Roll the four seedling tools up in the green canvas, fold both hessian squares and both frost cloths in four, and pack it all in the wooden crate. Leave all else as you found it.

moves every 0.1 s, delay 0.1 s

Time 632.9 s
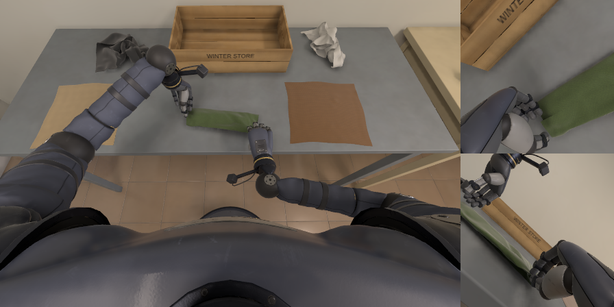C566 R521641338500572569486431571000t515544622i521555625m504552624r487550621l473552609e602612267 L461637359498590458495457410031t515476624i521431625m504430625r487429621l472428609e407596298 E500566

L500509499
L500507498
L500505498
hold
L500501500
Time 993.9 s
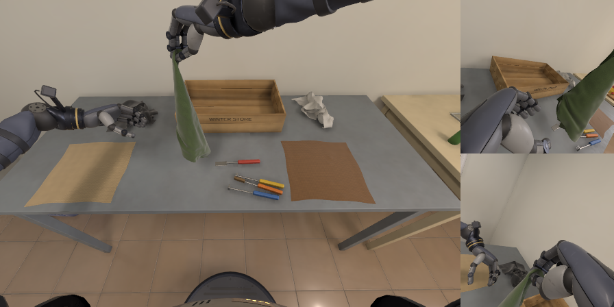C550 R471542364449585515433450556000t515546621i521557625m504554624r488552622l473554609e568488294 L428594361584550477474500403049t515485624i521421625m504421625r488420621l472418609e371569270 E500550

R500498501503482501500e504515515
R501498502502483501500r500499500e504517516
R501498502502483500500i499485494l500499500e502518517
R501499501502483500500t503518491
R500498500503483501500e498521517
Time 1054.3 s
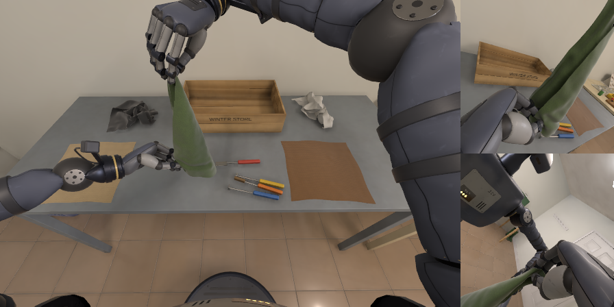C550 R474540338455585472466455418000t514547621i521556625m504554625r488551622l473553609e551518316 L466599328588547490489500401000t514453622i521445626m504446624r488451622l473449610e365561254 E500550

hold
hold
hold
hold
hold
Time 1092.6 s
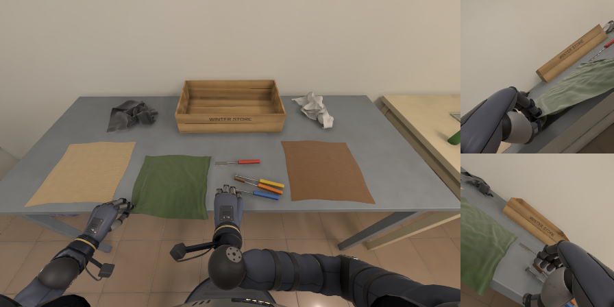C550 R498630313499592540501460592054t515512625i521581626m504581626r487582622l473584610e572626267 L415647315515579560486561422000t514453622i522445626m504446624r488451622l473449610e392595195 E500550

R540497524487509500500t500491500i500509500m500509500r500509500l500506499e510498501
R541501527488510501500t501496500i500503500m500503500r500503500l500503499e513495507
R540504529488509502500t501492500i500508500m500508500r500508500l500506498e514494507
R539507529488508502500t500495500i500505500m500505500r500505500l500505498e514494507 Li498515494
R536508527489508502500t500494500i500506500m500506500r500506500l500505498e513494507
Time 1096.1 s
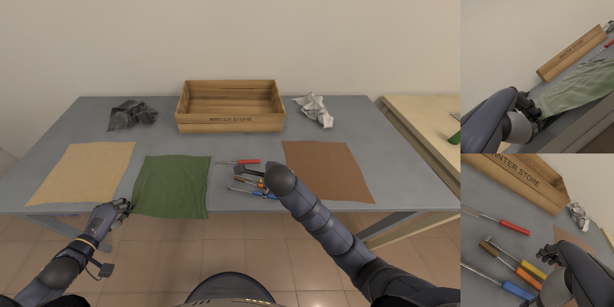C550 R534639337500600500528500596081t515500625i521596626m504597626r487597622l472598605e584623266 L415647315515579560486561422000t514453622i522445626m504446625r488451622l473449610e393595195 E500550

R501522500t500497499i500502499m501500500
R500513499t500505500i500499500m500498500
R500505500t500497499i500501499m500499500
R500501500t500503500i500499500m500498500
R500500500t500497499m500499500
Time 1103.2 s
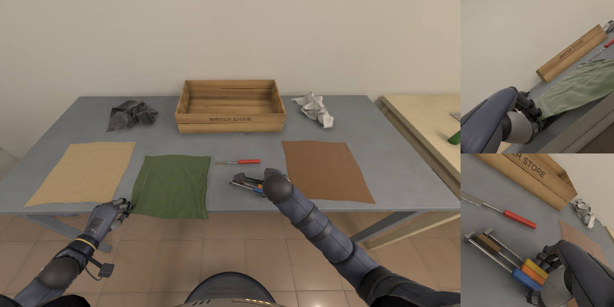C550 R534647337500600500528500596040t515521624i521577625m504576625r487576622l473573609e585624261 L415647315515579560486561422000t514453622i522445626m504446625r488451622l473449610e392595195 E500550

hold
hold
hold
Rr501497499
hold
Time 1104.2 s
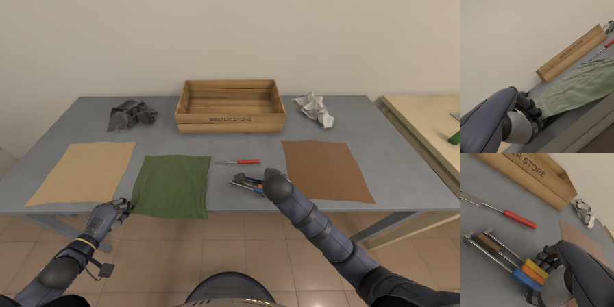C550 R534648337500600500528500596040t515521624i521577625m504576625r488576622l473573609e585624261 L415647315515579560486561422000t514453622i522445626m504446625r488451622l473449610e392595195 E500550

Rr500497500
hold
hold
hold
hold
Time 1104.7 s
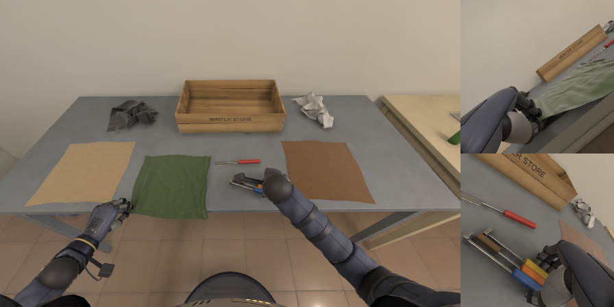C550 R534647337500600500528500596040t515521624i521577625m504576625r488576622l473573609e585624261 L415647315515579560486561422000t514453622i522445626m504446625r488451622l473449610e392595195 E500550

hold
hold
hold
hold
Rt501520495
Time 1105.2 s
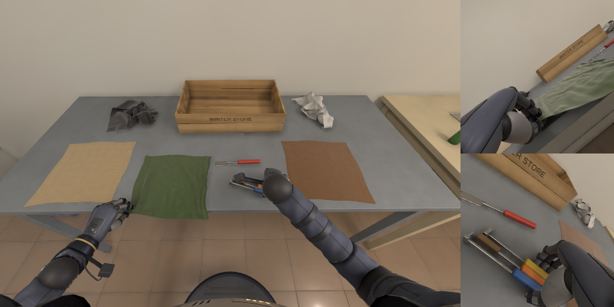C550 R534647337500600500528500596040t515521624i521577625m504576625r488576622l473573609e585624261 L415647315515579560486561422000t514453622i522445626m504446625r488451622l473449610e392595195 E500550

hold
hold
hold
hold
hold
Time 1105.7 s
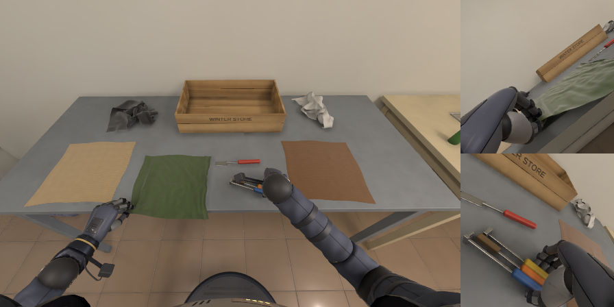C550 R534647337500600500528500596040t515521624i521577625m504576625r488576622l473573609e585624261 L415647315515579560486561422000t514453622i522445626m504446625r488451622l473449610e392595195 E500550

hold
hold
hold
hold
Ri500489499
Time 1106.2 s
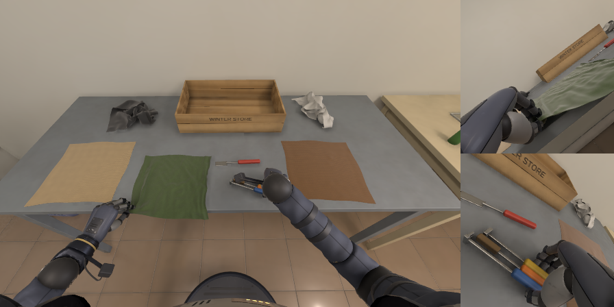C550 R534647337500600500528500596040t515521624i521577625m504576625r488576622l473573609e585624261 L415647315515579560486561422000t514453622i522445626m504446625r488451622l473449610e392595195 E500550

hold
hold
Rr500497499
Rm500494498
hold
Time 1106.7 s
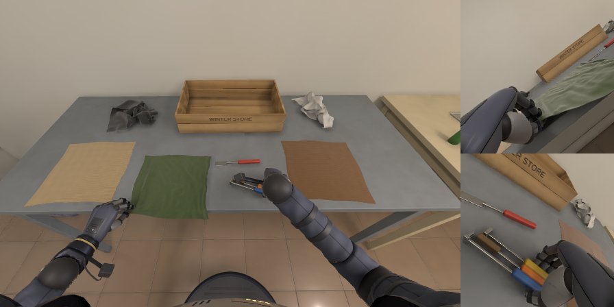C550 R534647337500600500528500596040t515521624i521577626m504577626r488576622l473573609e585624261 L415647315515579560486561422000t514453622i522445626m504446625r488451622l473449610e392595195 E500550

hold
hold
hold
Ri499489498
hold
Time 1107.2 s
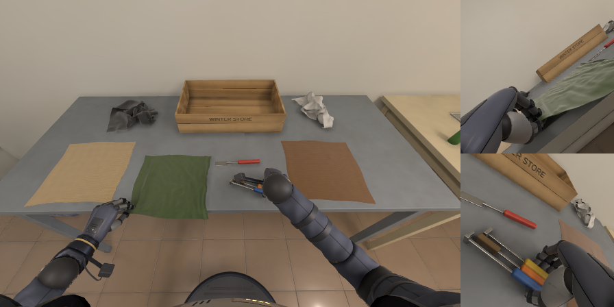C550 R534647337500600500528500596040t515521624i521577626m504577625r487576622l473573609e585624261 L415647315515579560486561422000t514453622i522445626m504446625r488451622l473449610e392595195 E500550

hold
Rm500494499
hold
hold
hold
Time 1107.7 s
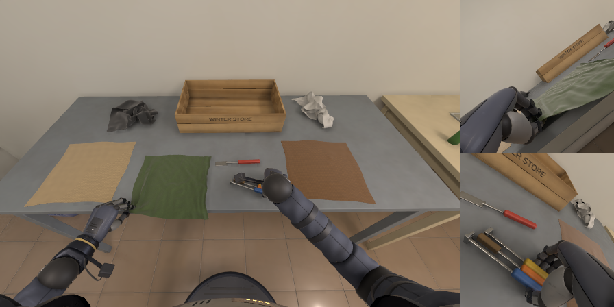C550 R534648337500600500528500596040t515521624i521577626m504577625r487576622l473573609e585624261 L415647315515579560486561422000t514453622i522445626m504446625r488451622l473449610e392595195 E500550

hold
hold
hold
hold
hold
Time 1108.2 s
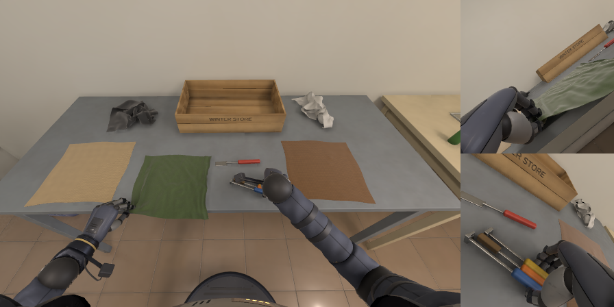C550 R534648337500600500528500596040t515521624i521577626m504577625r487576622l473573609e585624261 L415647315515579560486561422000t514453622i522445626m504446625r488451622l473449610e392595195 E500550

hold
hold
hold
Rr500498500
Rt501520495
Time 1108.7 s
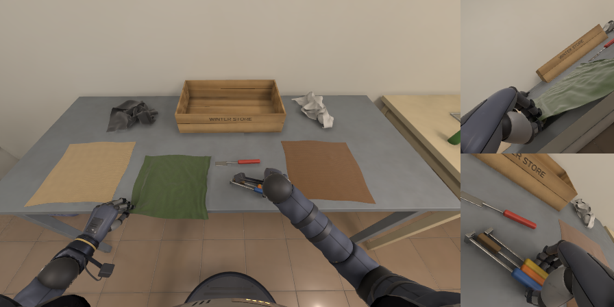C550 R534648337500600500528500596040t515521624i521577626m504577625r487576622l473573609e585624261 L415647315515579560486561422000t514453622i522445626m504446625r488451622l473449610e392595195 E500550

hold
Rr501497500
hold
hold
hold
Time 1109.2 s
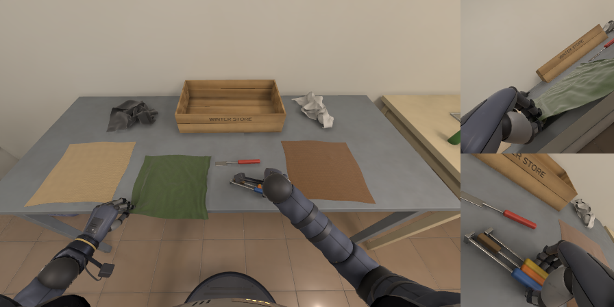C550 R534647337500600500528500596040t515521624i521577626m504577625r488576622l473573609e585624261 L415647315515579560486561422000t514453622i522445626m504446625r488451622l473449610e392595195 E500550

hold
hold
Rr500497499
hold
hold
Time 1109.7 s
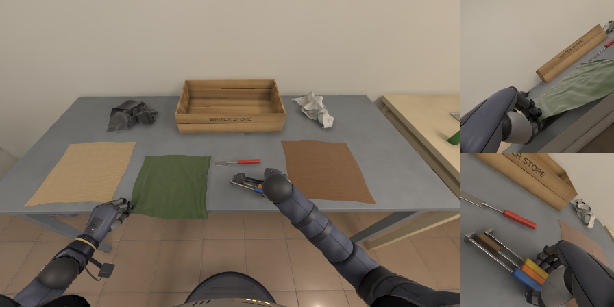C550 R534647337500600500528500596040t515521624i521577626m504577625r488576622l473573609e585624261 L415647315515579560486561422000t514453622i522445626m504446625r488451622l473449610e392595195 E500550

hold
hold
hold
hold
hold
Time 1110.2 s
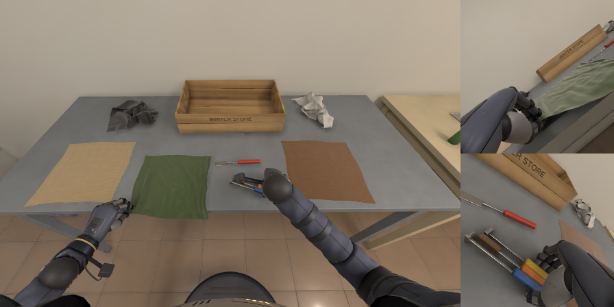C550 R534648337500600500528500596040t515521624i521577626m504577625r488576622l473573609e585624261 L415647315515579560486561422000t514453622i522445626m504446625r488451622l473449610e392595195 E500550

Rr500498500
hold
hold
Rr500497500
hold
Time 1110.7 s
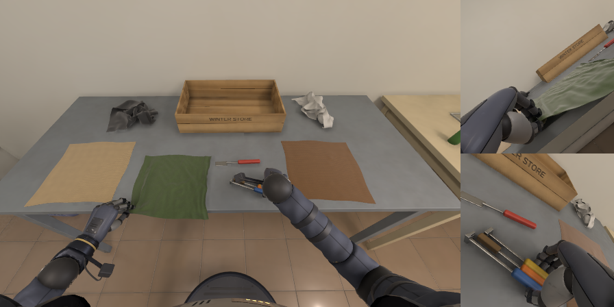C550 R534647337500600500528500596040t515521624i521577626m504577625r488576622l473573609e585624261 L415647315515579560486561422000t514453622i522445626m504446625r488451622l473449610e392595195 E500550

hold
R500498500
R500494500r500496499
R499489500
R498486500e500497508
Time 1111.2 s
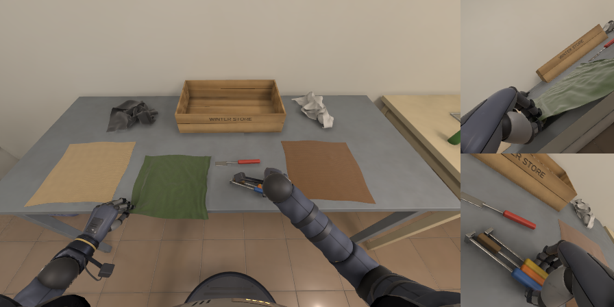C550 R534646337500600500528500596040t515521624i521577626m504576625r487575622l473573609e585624262 L415647315515579560486561422000t514453622i522445626m504446625r488451622l473449610e392595195 E500550

R490484500500497500500r500497500
R479483499500493500500
R470486499500492500500
R467492499500492500500
R465496499500493500500
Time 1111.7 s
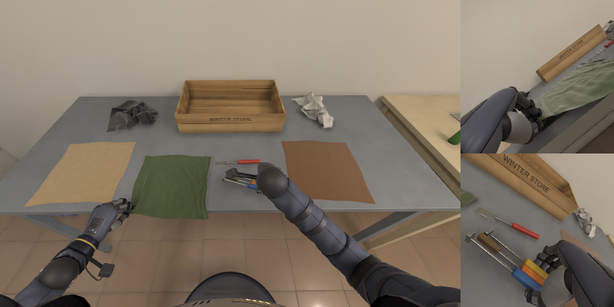C550 R524638336500600501519499598040t515521624i521577625m504576625r487575622l473573609e578624269 L415647315515579559486561422000t514453622i522445626m504446625r488451622l473449610e393595195 E500550

R463498499500493500500
R461499500500493500500
R459499500500493500500e475498514
R458499500500493500500
R458499500500494501500t500520495r500496499
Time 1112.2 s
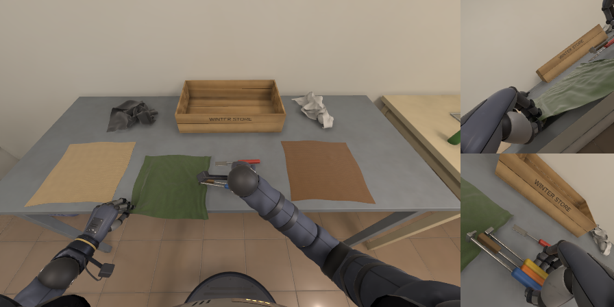C550 R502637336501600500505500600040t515521624i521577625m504576625r487575622l473573609e563623276 L415647315515579560486561422000t514453622i522445626m504446625r488451622l473449610e393595195 E500550

R458499499500495501500
R460499499500495500500
R461499500500496500500i501489499r501497500e477491514
R463499500500497501500e483486522
R463501500500498501500e484483524
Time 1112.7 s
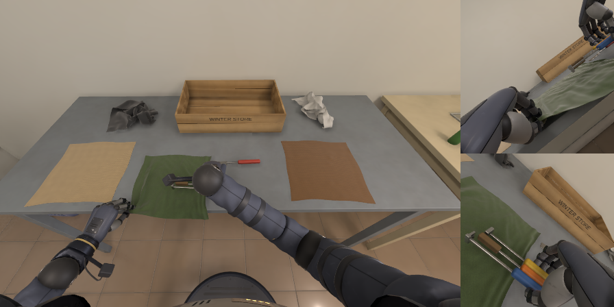C550 R482637336501600500497500600040t515521624i521577626m504576625r487575622l473573609e551621281 L415647315515579560486561422000t514453622i522445626m504446625r488451622l473449610e393595196 E500550

R463503500500498500500r500496499e482481523
R463504500500498500500e480480521
R465505500500498501500e480479519
R471506500e484481515
R479506501e488485511
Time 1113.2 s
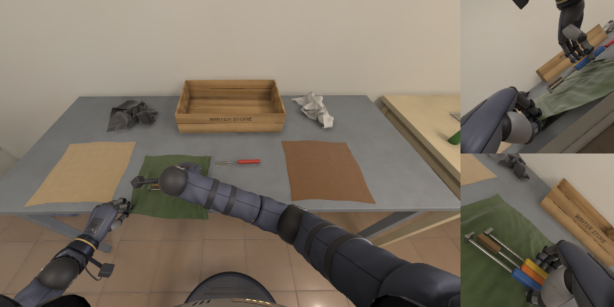C550 R460640336500600500492500600040t515521624i522577626m504577626r487575622l473573609e538608295 L416647315515579559486561422000t514453622i522445626m504446625r488451622l473449610e393595195 E500550

R487507500e493490508
R494508500e498495505
R498509500e501497503
R499509500i499488498e501497503
R500508500e501497504
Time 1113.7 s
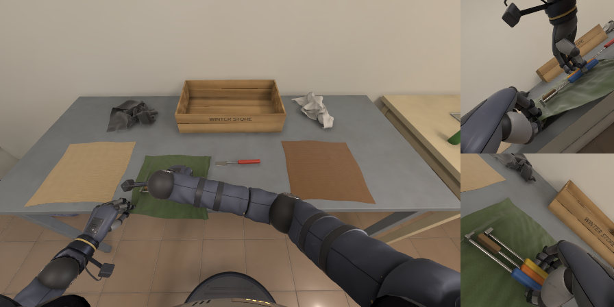C550 R454644336500600500492500600040t515521624i522577626m504577626r487575622l473573609e536605298 L415647315515579559486561422000t514453622i522445626m504446625r488451622l473449610e393595195 E500550

R500506500e502497504
R500503500e501497503
hold
hold
hold
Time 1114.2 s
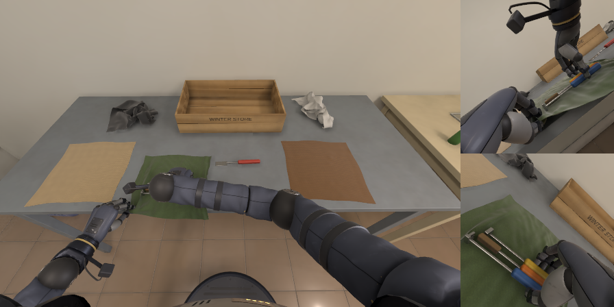C550 R454647336500600500492500600040t515521624i521577626m504577625r487575622l473573609e537603299 L415647315515579559486561422000t514453622i522445626m504446625r488451622l473449610e393595195 E500550

R500500500
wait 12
Rt499520495i500489498r500497500
Rt499517496i500490499m500495499
Rt500520495i500489498m500494498
Rr500496499
hold
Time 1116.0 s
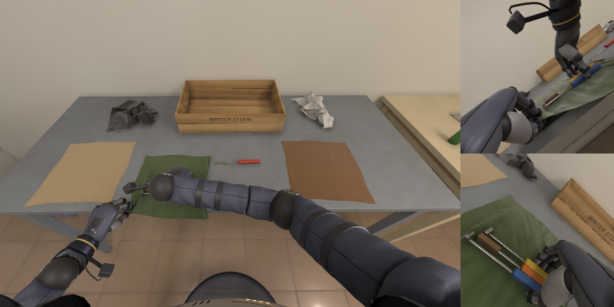C550 R454647336500600500492500600040t515521624i521577626m504577625r487576622l473573609e537603299 L415647315515579560486561422000t514453622i522445626m504446625r488451622l473449610e393595195 E500550

hold
Rm501494499
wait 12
Rm500494499
hold
hold
hold
hold
hold
hold
hold
hold
hold
Rt501520495
hold
hold
Rr501497499
hold
hold
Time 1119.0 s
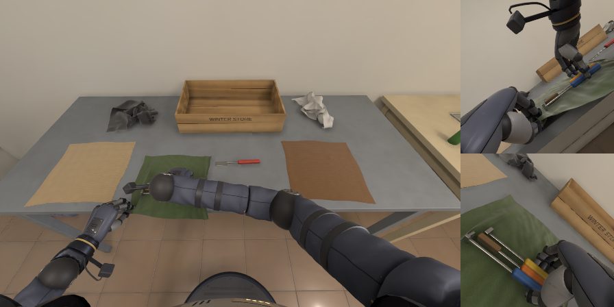C550 R454647336500600500492500600040t515521624i521577626m504577626r487575622l473573609e537603299 L415647315515579560486561422000t514453622i522445626m504446625r488451622l473449610e393595195 E500550

Rr500497500
hold
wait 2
Rr500496499
hold
hold
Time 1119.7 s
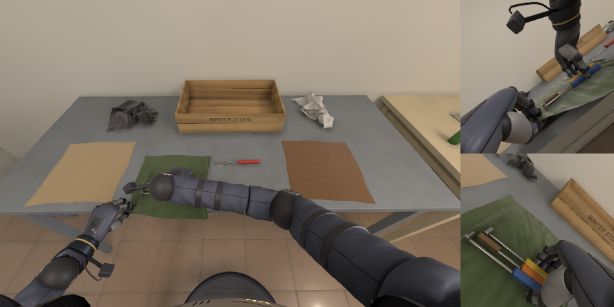C550 R454647336500600500492500600040t515521624i521577626m504577626r487576622l473573609e537603299 L415647315515579560486561422000t514453622i522445626m504446625r488451622l473449610e393595195 E500550

Rr500497500
hold
hold
Rr501496499
hold
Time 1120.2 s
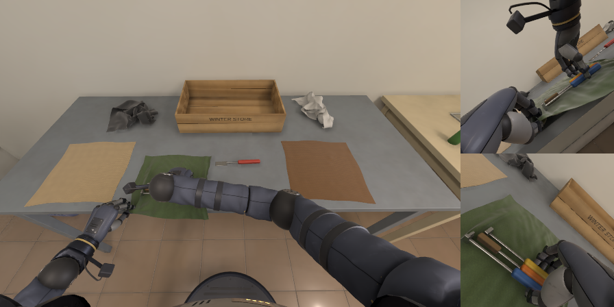C550 R454647336500600500492500600040t515521624i521577626m504577626r487576622l473573609e537603299 L415647315515579560486561422000t514453622i522445626m504446625r488451622l473449610e393595195 E500550

hold
hold
Rr500497500
hold
Rt500517496i500490499m500495499
Rt501520495i500489498m500494498r500496499
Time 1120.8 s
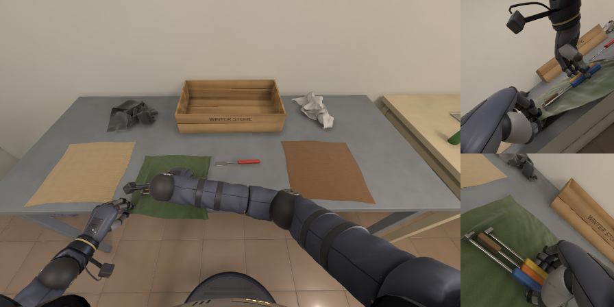C550 R454647336500600500492500600040t515521624i521577626m504577626r488576622l473573609e537603299 L415647315515579560486561422000t514453622i522445626m504446625r488451622l473449610e393595195 E500550

hold
hold
Rm500494499
hold
Rr500497500
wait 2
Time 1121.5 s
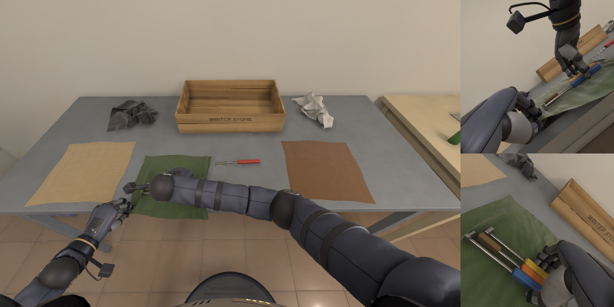C550 R454647336500600500492500600040t516521624i521577625m504577625r487575622l473573609e537603299 L415647315515579560486561422000t514453622i522445626m504446625r488451622l473449610e393595195 E500550

Rr500496499
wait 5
Rt500521495
hold
hold
hold
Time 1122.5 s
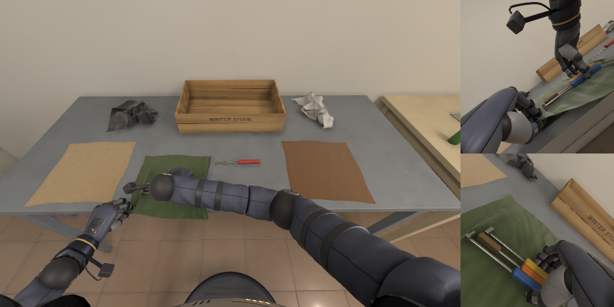C550 R454647336500600500492500600040t515521624i521577625m504576625r487575622l473573609e537603299 L415647315515579560486561422000t514453622i522445626m504446625r488451622l473449610e393595195 E500550

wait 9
Rt499521495
hold
hold
Rr501497500
Rt500521495
hold
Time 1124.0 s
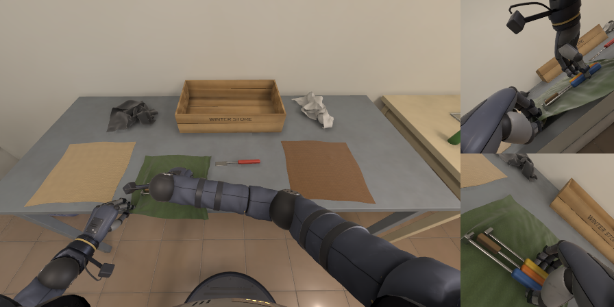C550 R454647336500600500492500600040t515521624i521577625m504577625r488576622l473573609e537603299 L415647315515579560486561422000t514453622i522445626m504446625r488451622l473449610e393595195 E500550

Rt501521495r500496499
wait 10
Rt501521495
hold
hold
hold
Rt501520495
Rt501517496i499491499m501495499r500497500
Rt502520495i499489499m501494499
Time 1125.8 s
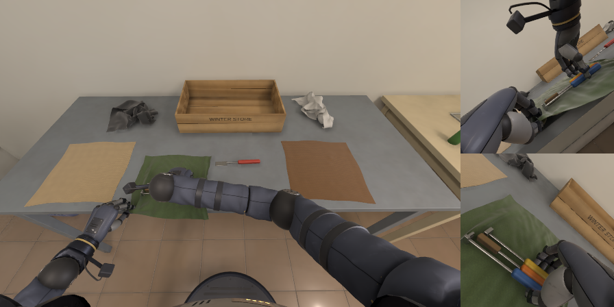C550 R454647336500600500492500600040t515521624i521577625m504577625r488576622l473573609e537603299 L415647315515579560486561422000t514453622i522445626m504446625r488451622l473449610e393595195 E500550

hold
Rt501521495r500496499
hold
hold
Rm500494498
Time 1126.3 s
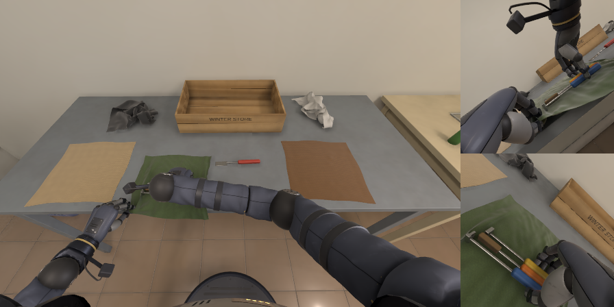C550 R454647336500600500492500600040t516521624i520577626m504577626r487575622l473573609e537603299 L415647315515579560486561422000t514453622i522445626m504446625r488451622l473449610e393595195 E500550

hold
hold
Rt500520495
Ri500488498
hold
hold
Ri500489498
hold
hold
Rt499521495
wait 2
Rm500494499r501497500
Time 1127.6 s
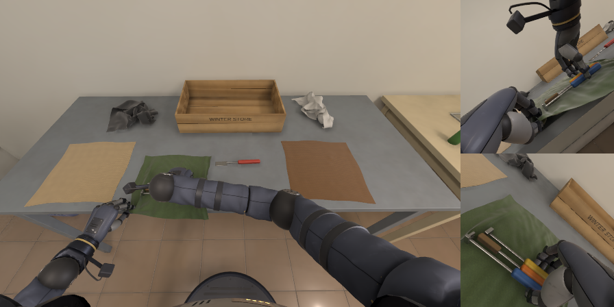C550 R454647336500600500492500600040t515521624i521577626m504576625r487575622l473573609e537603299 L415647315515579560486561422000t514453622i522445626m504446625r488451622l473449610e393595195 E500550

hold
hold
Rr500496499
hold
Rt501521495
hold
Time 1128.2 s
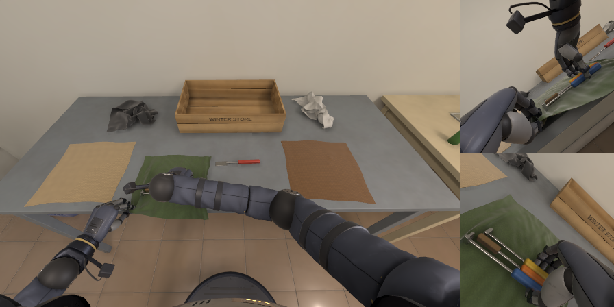C550 R454647336500600500492500600040t515521624i521577626m504577625r487575622l473573609e537603299 L415647315515579560486561422000t514453622i522445626m504446625r488451622l473449610e393595195 E500550

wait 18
Rr500497500
hold
hold
Rr500496499
hold
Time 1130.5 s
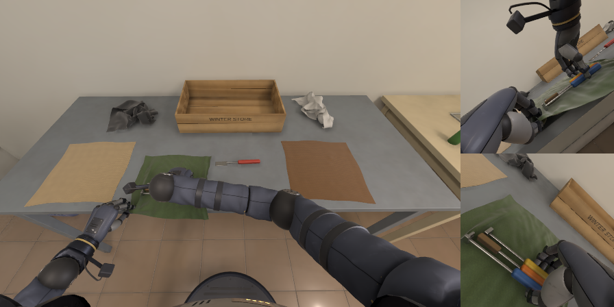C550 R454647336500600500492500600040t515521624i521577626m504577625r487576622l473573609e537603299 L415647315515579560486561422000t514453622i522445626m504446625r488451622l473449610e393595195 E500550

Rt501520495
Rt501517496i500491499m501495499r500497500
Rt501520495i500489499m501494499
hold
Rr501496499
Ri500489498
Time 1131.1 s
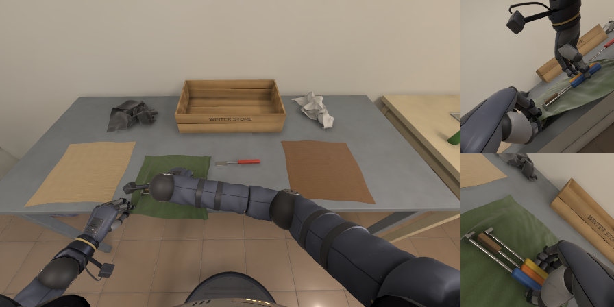C550 R454647336500600500492500600040t515521624i521577626m504577626r487576622l473573609e537603299 L415647315515579560486561422000t514453622i522445626m504446625r488451622l473449610e393595195 E500550

hold
hold
Rr500497499
Rt501521495
hold
Rr500497500
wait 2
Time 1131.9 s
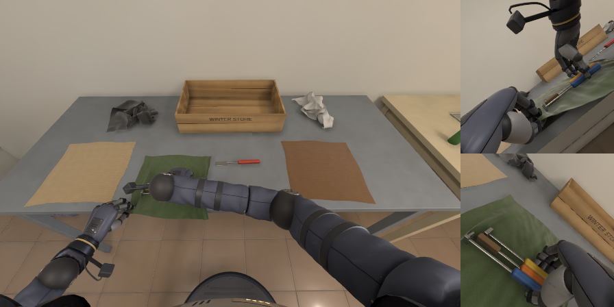C550 R454647336500600500492500600040t515521624i521577626m504577626r488576622l473573609e537603299 L415647315515579560486561422000t514453622i522445626m504446625r488451622l473449610e393595195 E500550

hold
Rm500494498
hold
hold
Rm500494499
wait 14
Rr500496499
hold
hold
Rr500497500
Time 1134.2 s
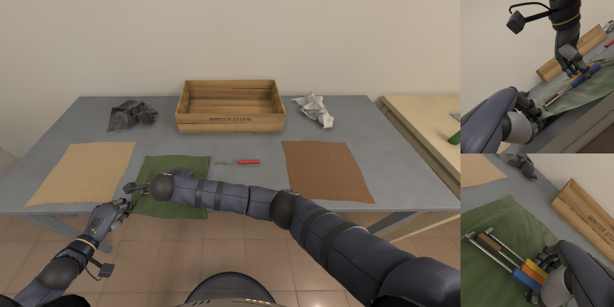C550 R454647336500600500492500600040t516521624i521577626m504576626r487575622l473573609e537603299 L415647315515579560486561422000t514453622i522445626m504446625r488451622l473449610e393595195 E500550

hold
hold
Rt500521495
Rr500496499
hold
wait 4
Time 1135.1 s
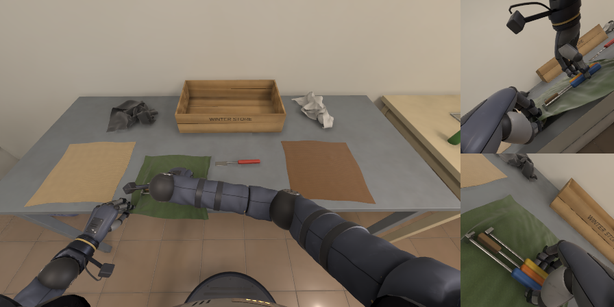C550 R454647336500600500492500600040t515521624i521577626m504577626r487575622l473573609e537603299 L415647315515579560486561422000t514453622i522445626m504446625r488451622l473449610e393595195 E500550

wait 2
Rr501497499
hold
Rt500519495i500490499m500495499
Rt500509499i500496500m500498500r500499500
Rt500499500i500501500m500501500r499500500
Rt500498500i500501500m500502500r499502500l500502500
Rt500498500i500502500m500502500r500502500l500503500
hold
Rt500499500i500502500r500502500l500502500
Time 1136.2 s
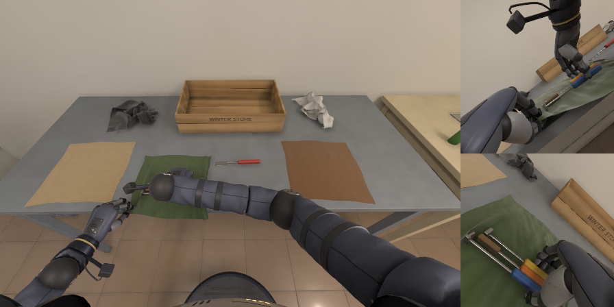C550 R454647336500600500492500600045t515519624i521579626m504579626r487577622l473575609e537603299 L415647315515579560486561422000t514453622i522445626m504446625r488451622l473449610e393595195 E500550

Rt500498500i500501500m500501500r500503500l500503500
Rt500497500r500503500l500503500
Rt500497500i500499500l500505500
Rt500497500l500505500
Rt500497500i500501499m500502499r500501500l500504500
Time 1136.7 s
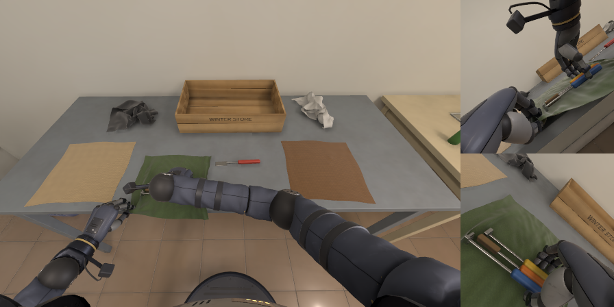C550 R454647336500600500492500600050t515515624i521580626m504580626r487581622l473581609e537603299 L415647315515579560486561422000t514453622i522445626m504446625r488451622l473449610e393595195 E500550

hold
Ri500501500m500501500
Rt500498500i500501500m500501500r500501500l500502500
R500490500e501492508
R501476500t499500500i500499500m500499500r501500500l500499500e502480518
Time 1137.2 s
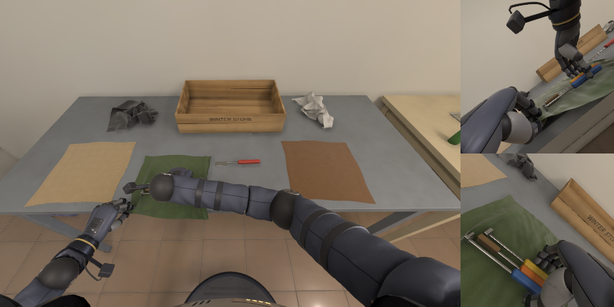C550 R454646336500600500492500600054t515512624i521582625m504582625r487582622l473585609e537603299 L415647315515579560486561422000t514453622i522445626m504446625r488451622l473449610e393595195 E500550

R508473504t500501500i500499500m500499500l500499500e510474523
R518479509t500502500i500498500m500499500r500498500l500498500e519473524
R530486516t500504500r500497500l500498500e531472524
R540489521t500501500r500499500e540477520
R545492523t500502500i500499500r500497500l500497500e544488511
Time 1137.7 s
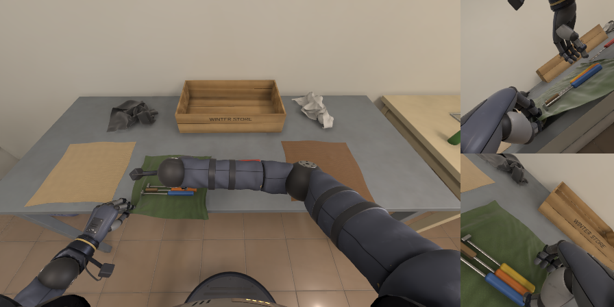C550 R467634343500600501493499600051t515515624i521580625m504581625r488580622l473582609e550588312 L416647315515579560486561422000t514453622i522445626m504446625r488451622l473449610e393595195 E500550

R545496523t500508499i500495500m500497500r500496500l500496500e543494505
R544498523t500504500m500495500e541495501
R543500523t500503500i500495500m500495500r500496500l500497500e539496498
R542502522m500495500e537495497
R542503521t500504500i500498500m500499500r500497500l500497500e535495495
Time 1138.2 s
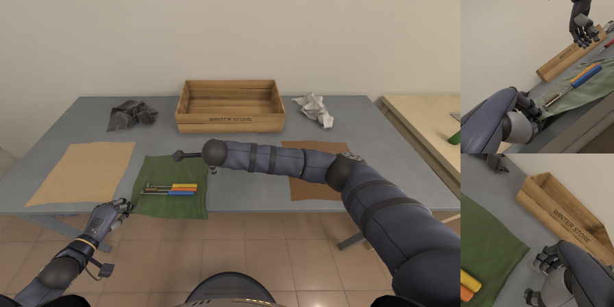C550 R491634356500600500492500600040t515519624i521574625m504575625r488574622l473577609e573585313 L415647315515579560486561422000t514453622i522445626m504446625r488451622l473449610e393595195 E500550

R540504521500501500500t500499500m500499500l499499500e532496493
R539507520t500503500i500498500m500499500l499498500e528497493
R535509518500501500500t500499500i500499500m500499500l500499500e524498493
R531510517t500503500i500498500r500499500l500499500e519499493
R524510513500501500500t500500501i500499500l500499500e514500494
